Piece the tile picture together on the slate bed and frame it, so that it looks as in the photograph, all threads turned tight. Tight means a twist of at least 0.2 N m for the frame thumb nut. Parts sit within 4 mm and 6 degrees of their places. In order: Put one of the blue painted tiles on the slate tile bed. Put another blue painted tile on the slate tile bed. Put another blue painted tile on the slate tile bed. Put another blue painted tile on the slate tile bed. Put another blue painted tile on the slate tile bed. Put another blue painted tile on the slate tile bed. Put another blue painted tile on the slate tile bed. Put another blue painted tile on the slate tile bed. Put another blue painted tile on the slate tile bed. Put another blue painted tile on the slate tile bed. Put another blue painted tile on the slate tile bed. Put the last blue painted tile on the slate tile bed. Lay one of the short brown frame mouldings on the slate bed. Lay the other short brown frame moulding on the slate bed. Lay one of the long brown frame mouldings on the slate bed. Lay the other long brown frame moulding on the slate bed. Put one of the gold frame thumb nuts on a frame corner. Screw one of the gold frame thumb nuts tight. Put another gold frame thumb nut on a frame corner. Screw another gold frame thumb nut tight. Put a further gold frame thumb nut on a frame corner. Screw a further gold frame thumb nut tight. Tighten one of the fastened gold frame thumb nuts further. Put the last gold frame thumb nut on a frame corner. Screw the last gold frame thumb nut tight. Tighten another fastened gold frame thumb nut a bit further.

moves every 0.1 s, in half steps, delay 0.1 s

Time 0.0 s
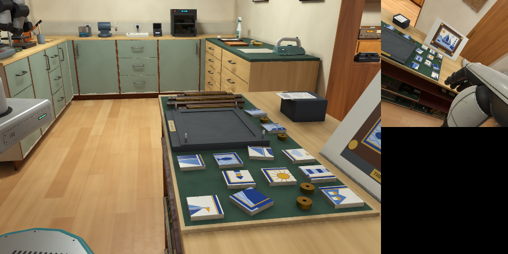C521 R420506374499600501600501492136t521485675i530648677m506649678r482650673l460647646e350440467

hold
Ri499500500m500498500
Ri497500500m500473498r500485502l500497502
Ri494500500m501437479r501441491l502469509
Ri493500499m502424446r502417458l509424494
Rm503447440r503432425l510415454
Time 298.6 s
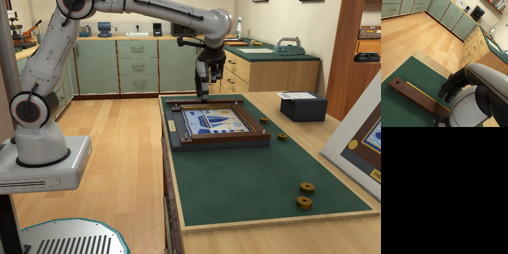C521 R515579535500600500492500600038t522537677i534597678m509596678r486557593l470556584e422496492

R499518499
R497508497
hold
hold
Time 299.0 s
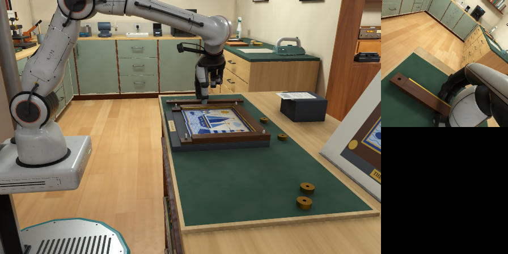C521 R515581535500600500492500600038t522537677i534597678m509596678r486557593l470556584e423496492

Rt500503500i500498500m500496500
Rt500508500i500492500m500491500
Rt500511500i500489500m500493500
Rt500505500i500495500m500499499
Rt500505498i499499499m500496498
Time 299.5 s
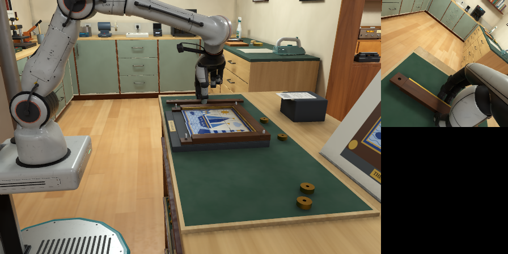C521 R515581535500600500492500600029t522541677i534591678m509591679r486557593l470556584e423496492

Rt501516495i498494497m500490496r499501497l500500497
Rt502526491i498488496m499486495r500500496l501500496
Rt502529490i498487496m499486494r500500496l501501496
Rm499486495r500500496l501501496
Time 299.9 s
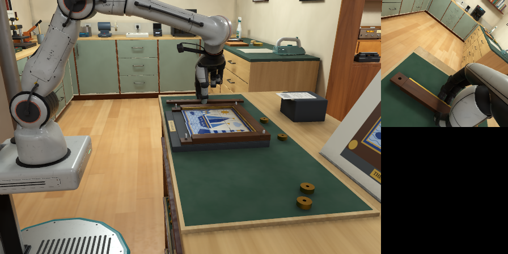C521 R515581535500600500492500600027t522542676i533590678m509590678r486557591l470556582e423496492

R497492500r500500496
R499484499t502527491r500501496l501501497
R499470499m500485494r500501496l500501497
R499456499
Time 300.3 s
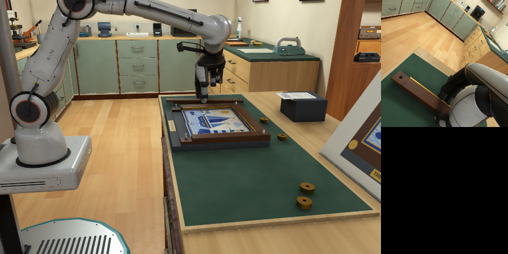C521 R515579535500600500492500600026t522543676i533590678m509590678r486558585l470557577e422496492

R497444500r499501496l500501497
R497440500
R499460499
R499486499r500502498l500501499
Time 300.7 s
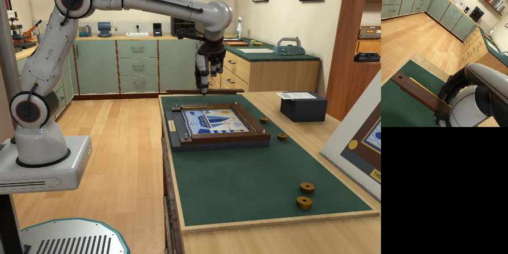C521 R515568535500600500492500600026t522543676i533590678m509590678r486559581l469559573e421495492

hold
hold
hold
hold
hold
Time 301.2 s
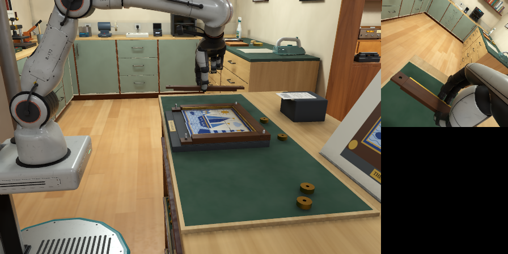C521 R515568535500600500492500600026t522543676i533590678m509590678r486560580l469559573e421495492

hold
R497496497
hold
R499498499
hold
R496496487500508500500
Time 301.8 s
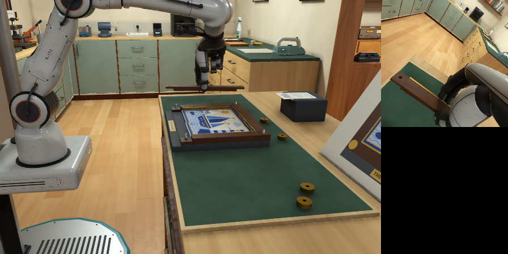C521 R515568535500600500492500600026t522543676i533590678m509590678r486560580l469559573e421495492

R489488466500520500500
R482482437500538500500
R474482412501554499500
R468484395501566499500
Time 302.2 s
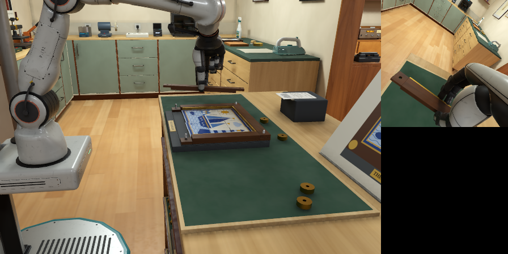C521 R513566526500600500512500599026t522543676i533590678m509590678r486560580l469559573e414492489

R467488388500570500500
R468492389497570500500
R468496389497570500500
R467498390499568499500
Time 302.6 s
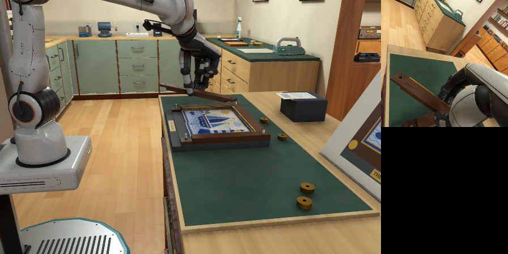C521 R506564502500600501561499579026t522543676i533590678m509590678r486560580l469559573e391486486

R467502388497570500500
R468506395497566500500
R471510403496562501500
R478512419496550501500
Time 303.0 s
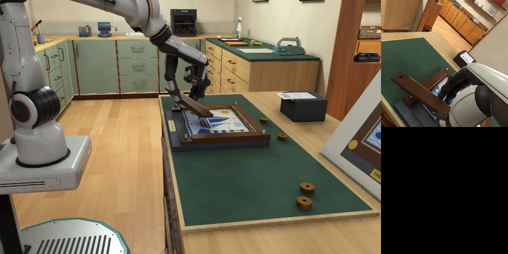C521 R499565479500600502592499539026t522543676i533590678m509590678r486560580l469559573e374485489

R484510440496536501500
R489508463496522501500
R495502486494510500500
hold
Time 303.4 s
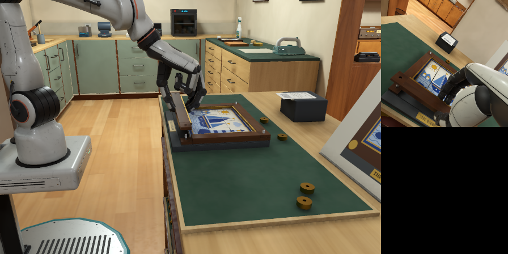C521 R496567467500600501599500515026t522543676i533590678m509590678r486560580l469559573e369486492

R500498500
hold
R500506500500498500500
R500518500500496500500
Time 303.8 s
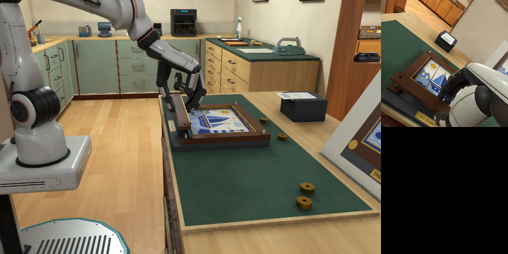C521 R496567467500600500599500515026t522543676i533590678m509590678r486560580l469559573e368486492

R500524497499496501500
R500518497500498500500
R500510500
R499504501
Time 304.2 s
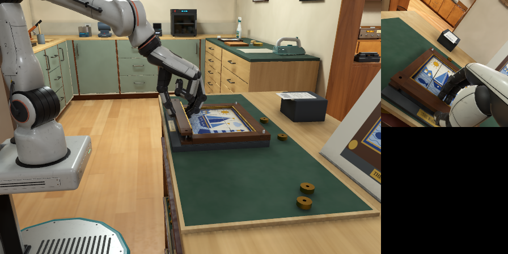C521 R496572467500600500599500517026t522543676i533590678m509590678r486560580l469559573e369486492

R499502501
R501500501
R501500499
R500500497
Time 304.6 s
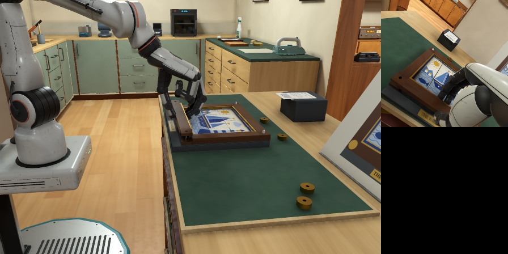C521 R496572467500600499599500517026t522543676i533590678m509590678r486560580l469559573e370486491

R499500496
R497500497
R496502498
R496502501t501527491i499487496m498485494r499501499
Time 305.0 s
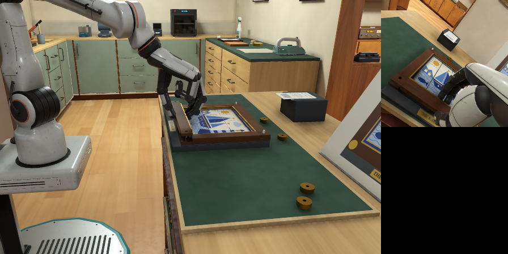C521 R496572467500600500599500517026t522543676i533590678m509590678r486560580l469559573e370486492

R497502503
hold
R501504501
R504504502
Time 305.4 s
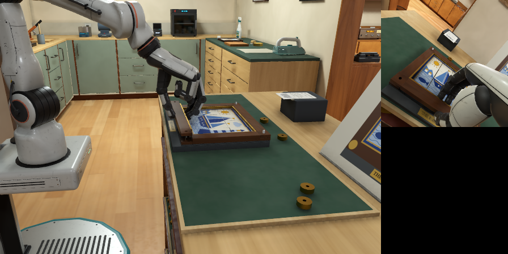C521 R496573467500600499599500517026t521543676i534590678m508590678r485561579l469560572e369486492

R501504501
R496504498
R493506498
R494510500
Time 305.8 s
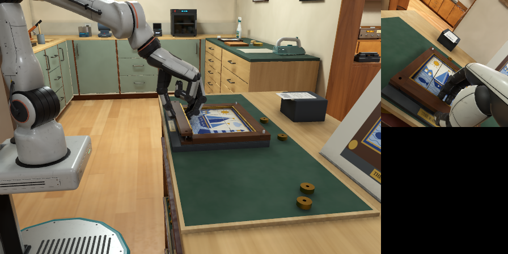C521 R496573467501600500599499517026t521543676i534590678m508590678r485561579l469560572e369486492

hold
R497510500
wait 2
R497500500
R497490500
R500490503
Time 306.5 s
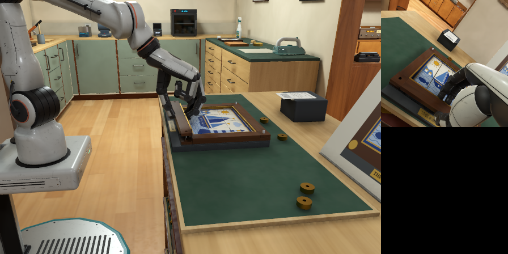C521 R495573467500600500599500517026t521543676i534590678m508590678r485561579l469560572e369486492

R504492502500502500500
R504500502
R501504501
hold
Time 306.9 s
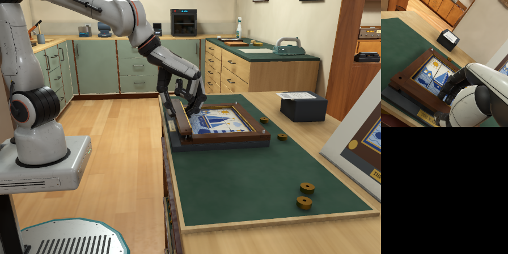C521 R496572467500600500599500516026t521543676i534590678m508590678r485561579l469560572e369486492

R501502501
hold
R501502499
R499500496
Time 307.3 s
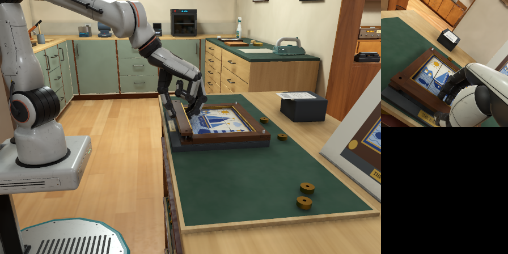C521 R496572468500600500599500516026t521543676i534590678m508590678r485561579l469560572e370486491

R497500497
R494500500
R494500500
R496502501
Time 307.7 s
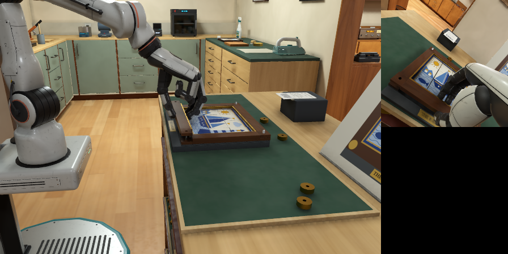C521 R496573467500600500599500516026t522543676i534590678m508590678r485561579l469560572e369486492

R499502501
R501502501
R504500502
R504500499
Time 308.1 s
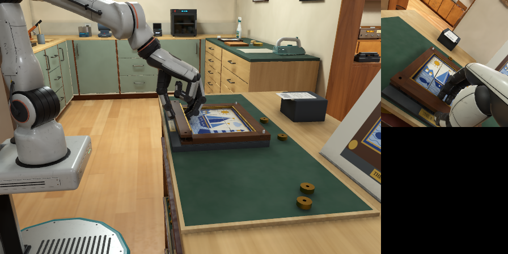C521 R496573468500600500599500516026t521543676i534590677m508590678r485561579l469560572e369486492

hold
R497500497
R493500498
R494502500
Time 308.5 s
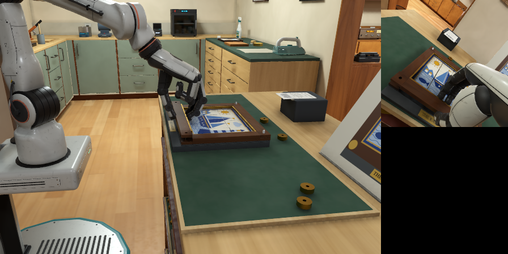C521 R496573467500600500599500516026t522543676i534590678m508590678r485561579l469560572e370486491

R496506498
hold
hold
hold
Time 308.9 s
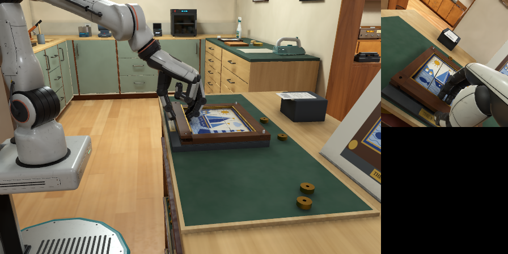C521 R496574467500600500599500516026t522543676i534591678m508590678r485561579l469560572e369486492

R496490498
R496480498
R497482500
hold
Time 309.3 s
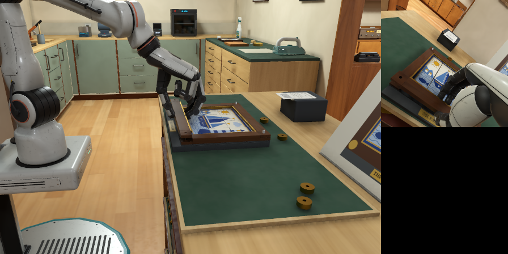C521 R495572467500600500599500516026t521543676i534590678m508590678r485561579l469560572e369486492

R501502499
R501506499
R503504500
R501502501
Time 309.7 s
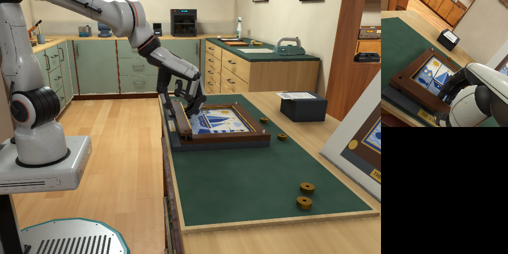C521 R496572467500600500599500516026t521543676i534590678m508590678r485561579l469560572e369486492

R500500500
R499500499
R497500497
R494502497
R494500500
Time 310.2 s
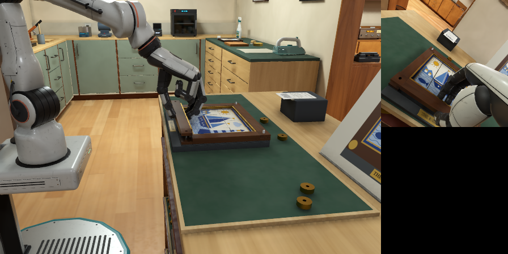C521 R496572467500600499599500516026t521543676i534590678m508590678r485561579l469560572e369486492

R496500501
R500502503
R503502503
R504502502
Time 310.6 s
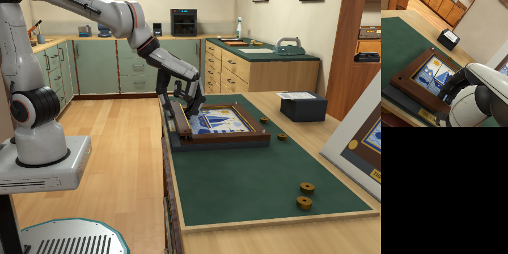C521 R495573467500600499599500516026t521543676i534590678m508590678r485561579l469560572e369486492

R504502499
hold
R500500497
R494500497
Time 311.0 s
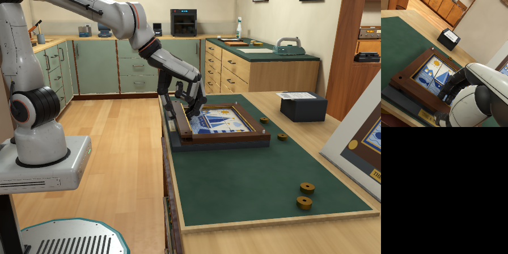C521 R496573467500600500599500516026t522543676i534590678m508590678r485561579l469560572e370486491

R493502498t500526492m500485494
R493504498
R493506498
hold
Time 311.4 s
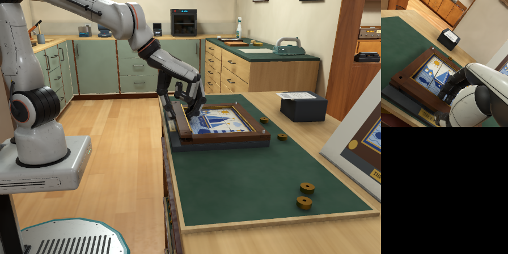C521 R496573467501600500599499516026t522544676i534591678m509591678r485561579l469560572e369486492

hold
R496504498
hold
R496502498
R496496498
R497490497
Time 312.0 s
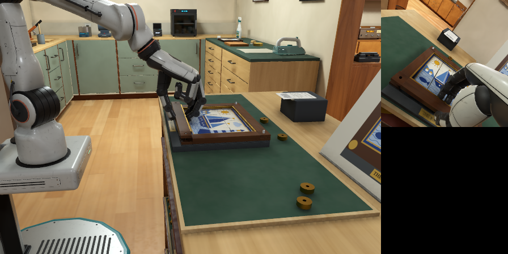C521 R496574467501600500599500516026t522544676i534591678m509591678r485561579l469560572e369486492

R496490498
R494494497500502500500
R496498498
hold
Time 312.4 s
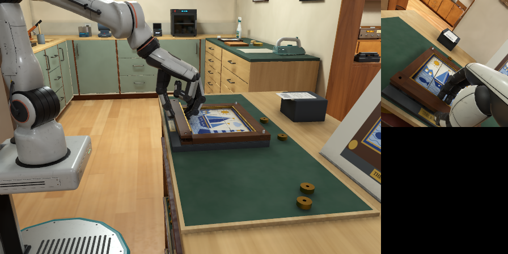C521 R495573467500600500599500515026t521543676i534590678m509590678r485561579l469560572e368486492

hold
R501500499
R504500499
R504500499
R504500499
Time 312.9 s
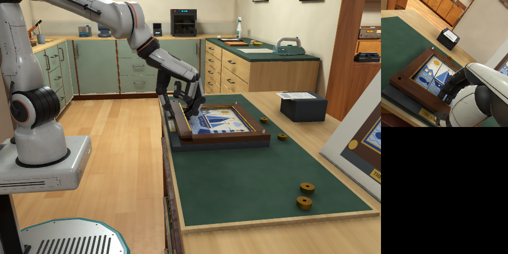C521 R495573467500600500599500515026t521543676i534590678m509590678r485561579l469560572e369486492

hold
hold
R499500499
hold
R496500498
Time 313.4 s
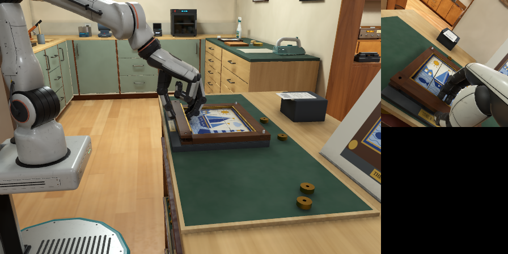C521 R496573467500600500599500515026t521543676i534590678m509590678r485561579l469560572e369486492

R494500497
R494502497
R496504498
R499506499
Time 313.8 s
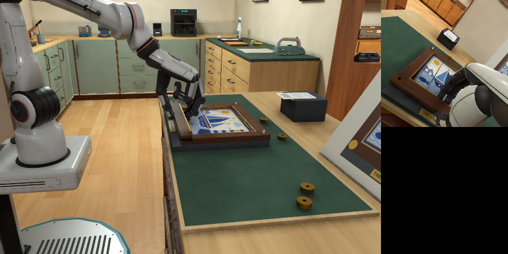C521 R495573467500600500599500515026t521543676i534590678m509590678r485561579l469560572e369486492

R499506499t502526492i497487496
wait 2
R499504499
hold
R500504500499500501500
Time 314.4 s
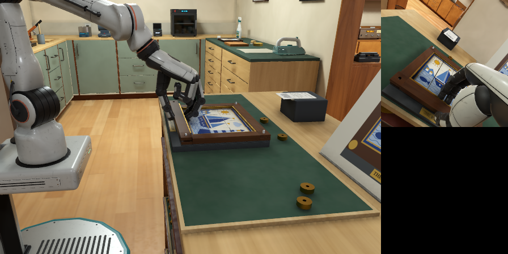C521 R495574467500600500599500516026t521543676i533590677m509590678r485561579l469560572e369486492

R500504500497500500500
hold
R500502497
hold
